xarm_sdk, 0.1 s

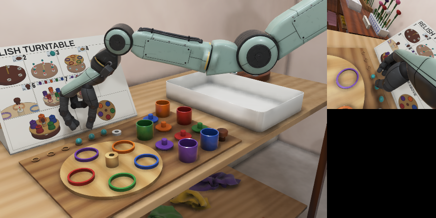R 656 540 871, -1 -1 -100, 78 62 -2, 24, tips 20 35 149, 31 78 150, 8 78 150, -13 49 79. Base. Camera -83 938 1245, 66 -64 -38, -70 -71 -1
arm.set_servo_cartesian([656.0, 540.4, 870.8, -179.1, 0.1, 128.5])
arm.set_gripper_position(176)
arm.move_thumb(19.5, 34.8, 149.2)
arm.move_index(30.7, 77.8, 150.5)
arm.move_middle(7.8, 77.8, 149.9)
arm.move_ring(-13.4, 48.8, 79.5)
base.move(0.0, 0.0, 0.0)

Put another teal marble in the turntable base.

arm.set_servo_cartesian([657.8, 551.3, 866.3, -179.8, -0.1, 129.1])
arm.set_gripper_position(174)
arm.move_thumb(19.7, 34.8, 149.2)
arm.move_ring(-13.4, 48.7, 79.3)
